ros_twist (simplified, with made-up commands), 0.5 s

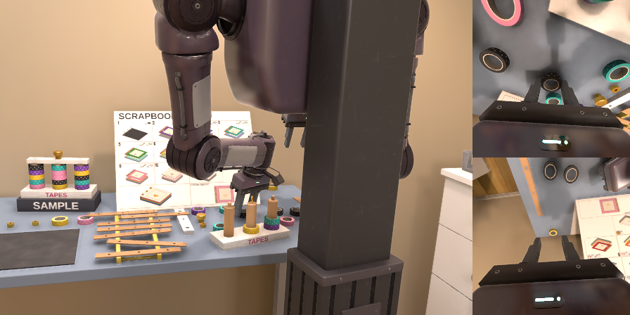R 485 -260 203, 42 -7 -91, 17 99 0, 42. L 441 -74 21, 24 8 -97, -31 95 0, 40. Base. Camera -691 471 472, 89 -40 -23, -41 -91 4

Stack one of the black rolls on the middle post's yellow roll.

right_twist: {linear: {x: 0.000, y: 0.000, z: 0.000}, angular: {x: 0.00, y: 0.00, z: 0.00}}
right_gripper: {position: 0.042}
left_twist: {linear: {x: -0.101, y: 0.032, z: 0.149}, angular: {x: 0.00, y: 0.00, z: -0.12}}
left_gripper: {position: 0.036}
cmd_vel: {linear: {x: 0.000, y: 0.000}, angular: {z: 0.000}}
